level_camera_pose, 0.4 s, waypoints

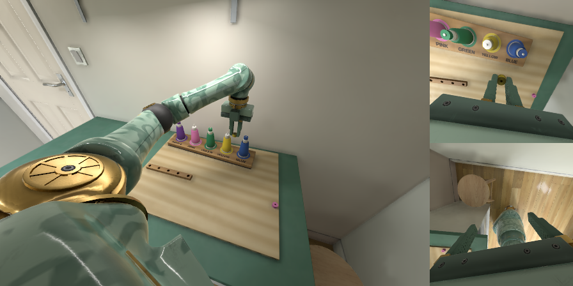R 446 326 -123, 0 100 -1, 3 -1 -100, 110. L 82 353 500, 0 100 -1, 93 0 -38, 18. Base. Head 48 39. Camera 546, 0 63 78, 100 0 0
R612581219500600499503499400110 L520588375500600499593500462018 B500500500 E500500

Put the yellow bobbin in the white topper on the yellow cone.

L515591392500600500593500463012 E499500
